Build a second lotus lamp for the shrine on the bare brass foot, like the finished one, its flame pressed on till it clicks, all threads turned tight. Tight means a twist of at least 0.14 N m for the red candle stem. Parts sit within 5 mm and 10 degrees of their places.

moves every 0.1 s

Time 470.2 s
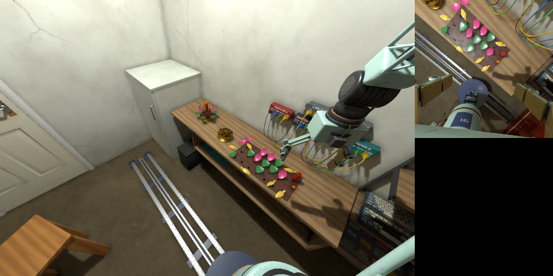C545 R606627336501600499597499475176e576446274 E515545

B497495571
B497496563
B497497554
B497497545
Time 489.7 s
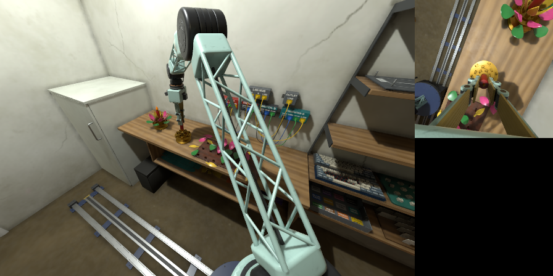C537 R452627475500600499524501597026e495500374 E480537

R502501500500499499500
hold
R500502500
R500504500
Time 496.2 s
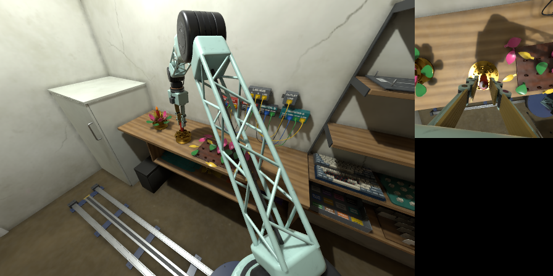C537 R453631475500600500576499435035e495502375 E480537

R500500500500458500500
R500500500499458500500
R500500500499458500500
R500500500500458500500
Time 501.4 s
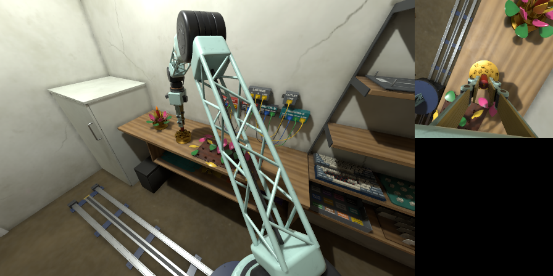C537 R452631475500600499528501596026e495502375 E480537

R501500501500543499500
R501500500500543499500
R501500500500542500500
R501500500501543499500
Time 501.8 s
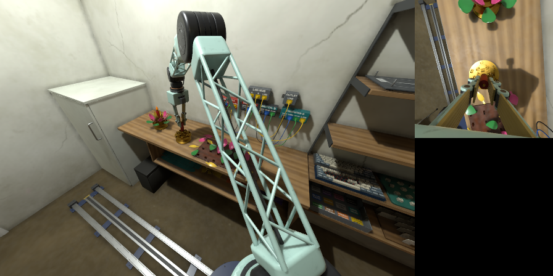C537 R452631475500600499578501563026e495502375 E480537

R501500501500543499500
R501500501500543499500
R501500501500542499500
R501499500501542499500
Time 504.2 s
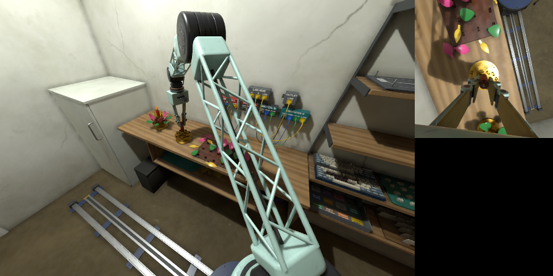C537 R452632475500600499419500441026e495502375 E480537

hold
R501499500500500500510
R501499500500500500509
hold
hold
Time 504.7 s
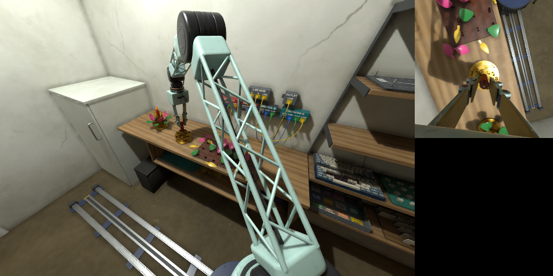C537 R452631475500600499419500441035e495502375 E480537

hold
R500500500500494499500
R500500500500486500500
R499501500500475500500
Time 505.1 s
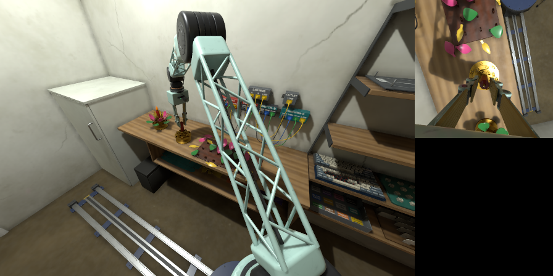C537 R452631475501600499425500434035e495502375 E480537

R500501500500466500500
R500501500500461500500
R501500500500459500500
R500500500500458501500
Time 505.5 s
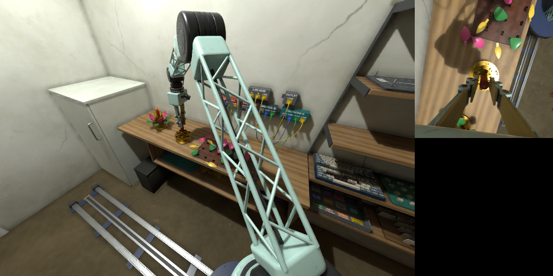C537 R453632475501600499468500405035e495502375 E480537

R499500500500458501500
R500500500500458500500
R500500500500458500500
R500500500499458500500
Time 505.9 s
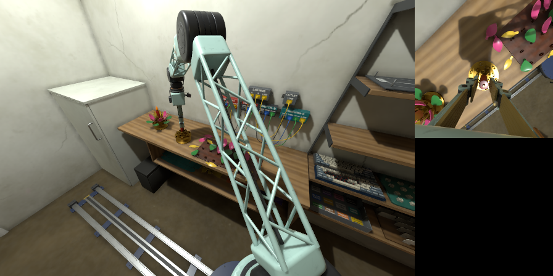C537 R452632475500600500528500404035e495502375 E480537

R500500501499458500500
R500500500500458500500
R500500500500458500500
R500500500500458500500
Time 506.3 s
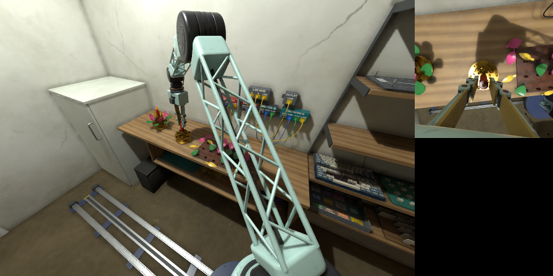C537 R452631475501600500578499437035e495502375 E480537

R500501500500458500500
R500500499500458501500
R500499500499458501500
R500500501499458500500
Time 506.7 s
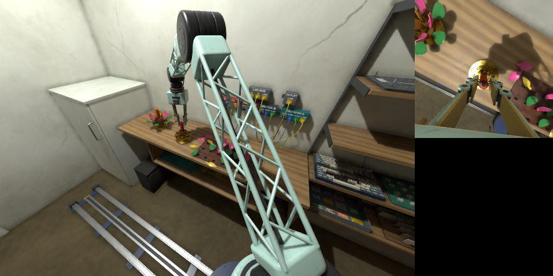C537 R452632475500600499600500492035e495502375 E480537

R500500500500458500500
R500500499500458500500
R500500500500458500500
R500501501500458500500
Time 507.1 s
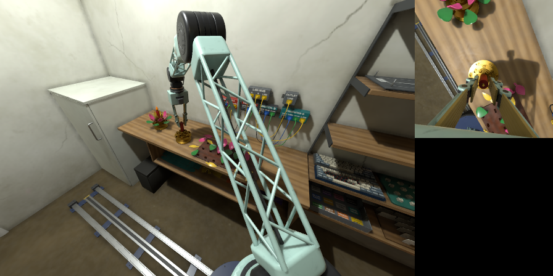C537 R452632475501600499586500551035e495502375 E480537

R500500500500458500500
R500499500500458500500
R500500500499458500500
R500500500499458500500
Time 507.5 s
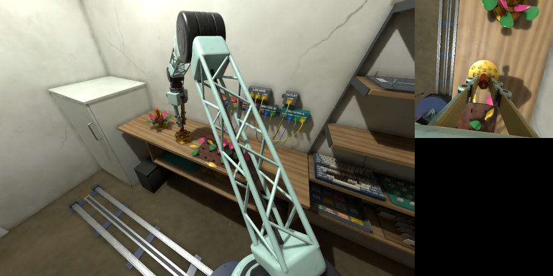C537 R452632475501600500548500587035e494502375 E480537

R500500500500458501500
R500500500500458501500
R501500500500458500500
R500501500500458500500
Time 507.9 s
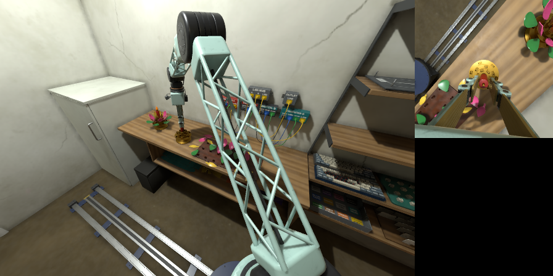C537 R453632475501600499482501598035e495502375 E480537

R500500499500458500500
R500500500500458500500
R500500500499458500500
R500500500499458500500
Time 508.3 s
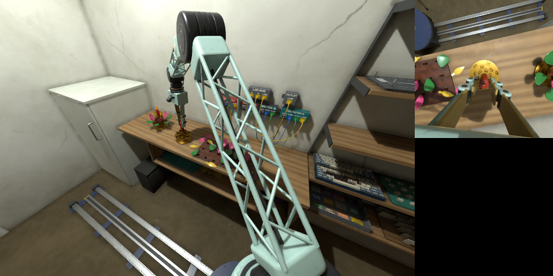C537 R452632475501600499429501571035e494502375 E480537

R500500500500458501500
R500500500500459501500
R500500500500460500500
R500500500500465500500
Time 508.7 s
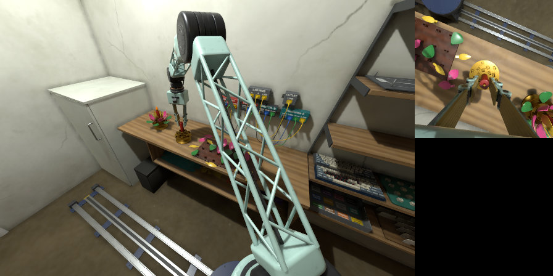C537 R453632475501600499402501519035e495502375 E480537

R500500500500473500500
R500500500500481500500
R500500500500485500500
R500500500500489500500
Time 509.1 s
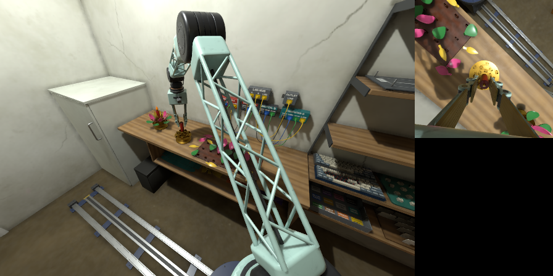C537 R452632475501600500401501487035e495502375 E480537

hold
hold
hold
R500499500500500500484
hold
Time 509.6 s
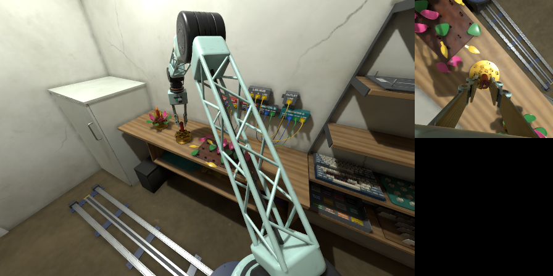C537 R452632475501600500402501482035e494502375 E480537

hold
hold
hold
hold
R501500500500501500492
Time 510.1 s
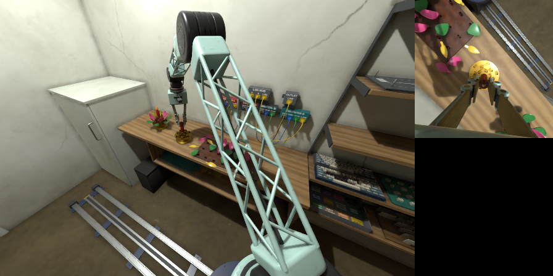C537 R452632475501600500402501482026e495502375 E480537

R501500500500507500500
R501500500500515500500
R501500500500526500500
R501500500500534500500
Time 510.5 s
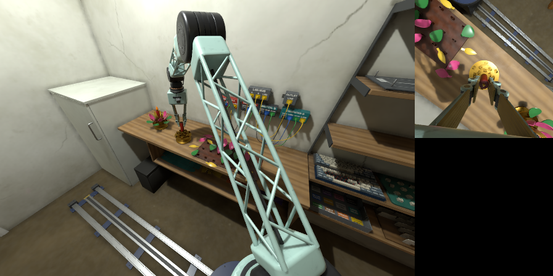C537 R452632475501600499400501502026e495502375 E480537

R501500500500540500500
R501500500500542500500
R501500500500543500500
R501500500500543499500
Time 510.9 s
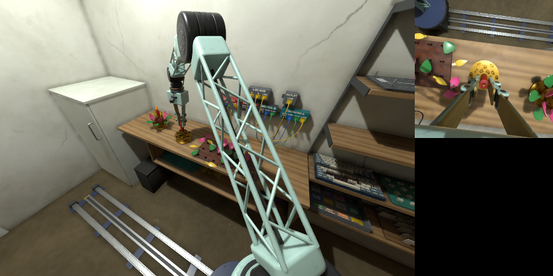C537 R452632475500600499417501556026e495502375 E480537

R501500500500543499500
R501500500500542499500
R501500500500542499500
R501500500500543499500
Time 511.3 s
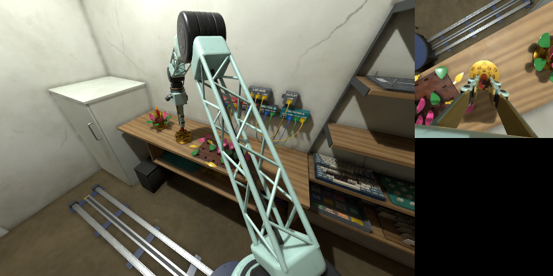C537 R452632475500600499464501593026e495502375 E480537

R501500500500543499500
R500500500500543499500
R500500500500543499500
R500500500500542499500
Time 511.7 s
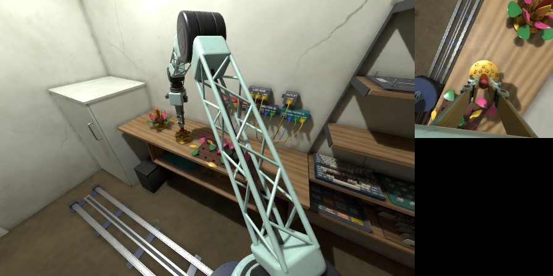C537 R452632475500600499525501597026e495502375 E480537

R501500501500542499500
R501500501500542499500
R501500501500542499500
R500500501501542499500
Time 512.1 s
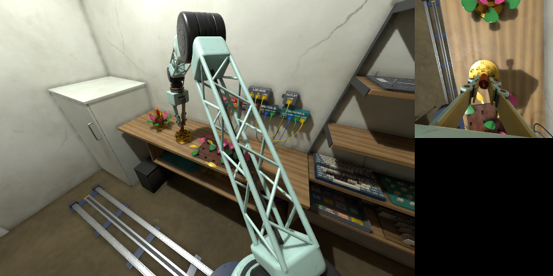C537 R452632475500600499570501571026e495502375 E480537

R501500501501543499500
R501500501501542499500
R501500501501542499500
R501500501501542499500
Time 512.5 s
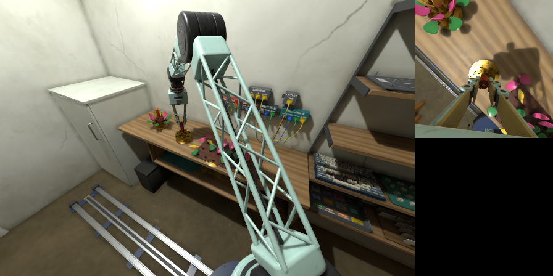C537 R452632475500600499599500511026e495502375 E480537

R501500501501542499500
R501500501500542499500
R501500501500543499500
R501500501500542498500
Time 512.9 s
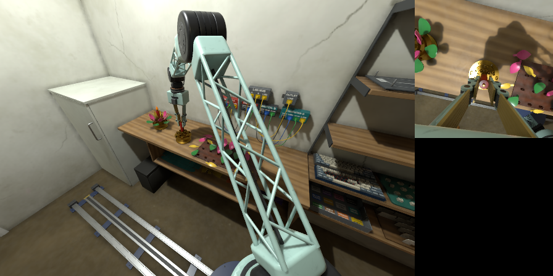C537 R452632475499600499588500452026e495502375 E480537

R501500501500542498500
R501500501500542498500
R501499501500542499500
R501499501500542499500
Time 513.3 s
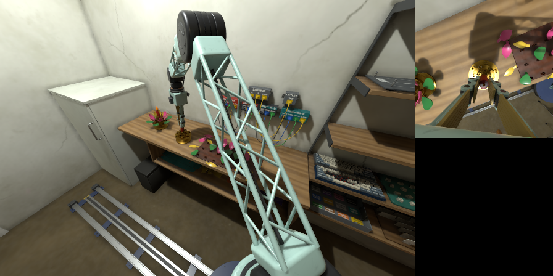C537 R452632475500600499545499411026e495502375 E480537

R502499501500542499500
R502499501500542499500
R501499500500542499500
R501499500500542499500
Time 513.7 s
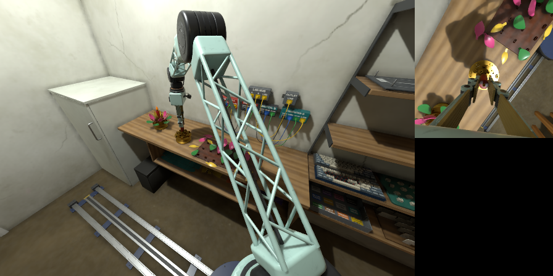C537 R452632475500600500486500401026e495502375 E480537

R501499500500542499500
R502499500500541499500
R502499500500535499500
R502499500500525499500
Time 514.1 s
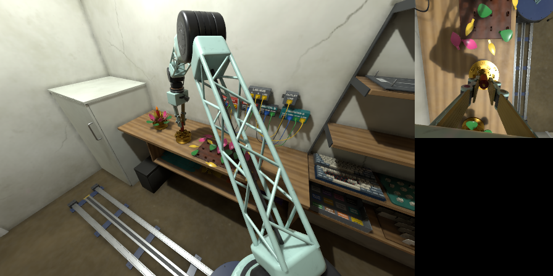C537 R452632475500600500435500424026e495502375 E480537

R501499500500518499500
R501499500500515499500
R501499500500511499500
R501499500500505499500
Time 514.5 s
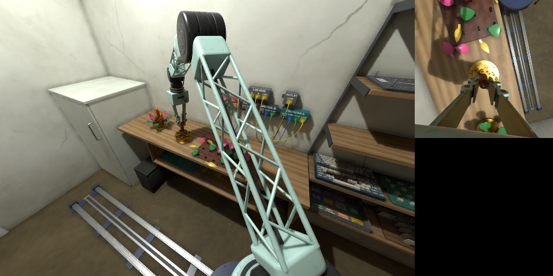C537 R452632475500600499420500441026e495502375 E480537

hold
hold
R501499500500500499510
R501499500500500499509
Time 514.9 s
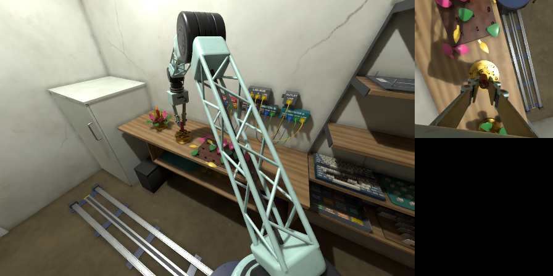C537 R452632475500600499419500442026e495502375 E480537

hold
hold
R500500500500499500500
hold
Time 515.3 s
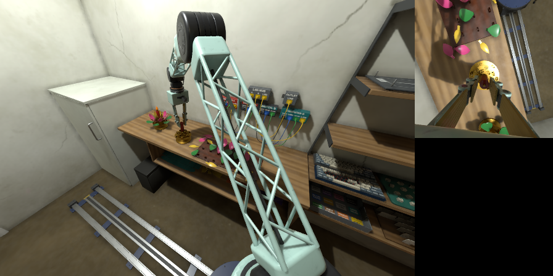C537 R452632475501600499419500441035e495502375 E480537

R500500500500496500500
R500500500500488500500
R500501500500478500500
R500501500500469500500
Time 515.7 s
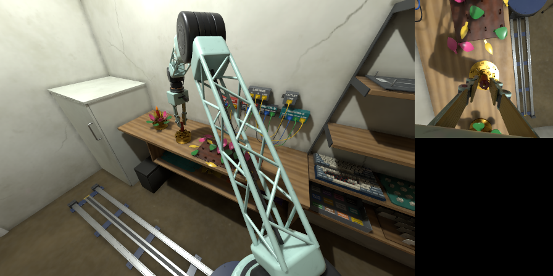C537 R452632475501600499434500425035e495502375 E480537

R500501500500463500500
R500500500500459500500
R500500500500458500500
R500500500499458500500
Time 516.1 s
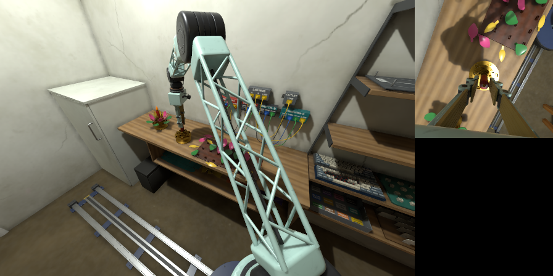C537 R452632475501600500486500401035e494502375 E480537

R500500500499458501500
R500500500500458501500
R500500499500458500500
R500500500500458500500
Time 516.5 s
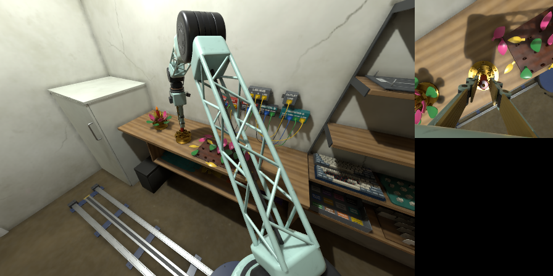C537 R452632475501600500545499411035e495502375 E480537

R500501501500458500500
R501500500500458500500
R500500500499458500500
R500500500499457500500
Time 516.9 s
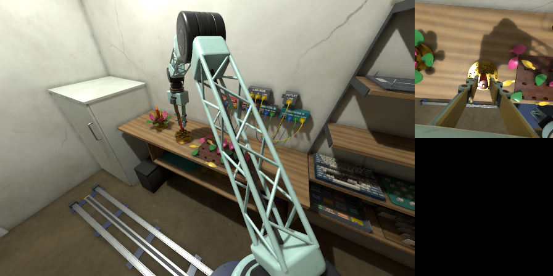C537 R452632475501600499588499452035e495502375 E480537

R500500500500457501500
R500500499500458501500
R500499500500459500500
R499500501500458500500
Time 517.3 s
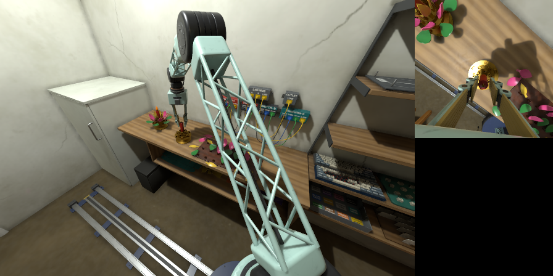C537 R452632475500600499599500511035e495502375 E480537

R500500500500458500500
R500500500500458500500
R500500500499458500500
R500500500499458500500
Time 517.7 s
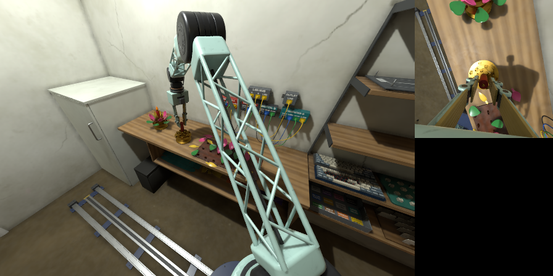C537 R452632475501600499575500566035e495502375 E480537

R500501500500458500500
R500500499500458501500
R500499500500459501500
R501500501500461500500
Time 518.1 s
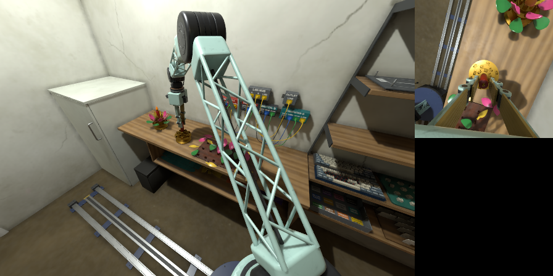C537 R452632475500600499525501597035e495502375 E480537

R500500500500461500500
R499500499500462500500
R500500500500468500500
R500500500500475500500
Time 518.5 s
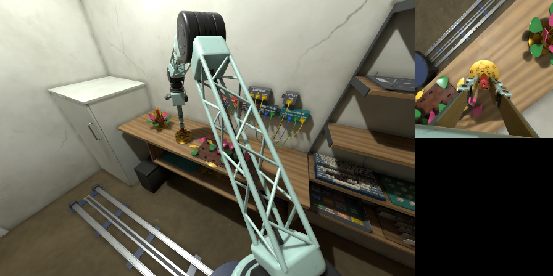C537 R452632475501600499476501597035e495502375 E480537

R500500500500486500500
R500500500500495500500
hold
hold
R500500500500500500485
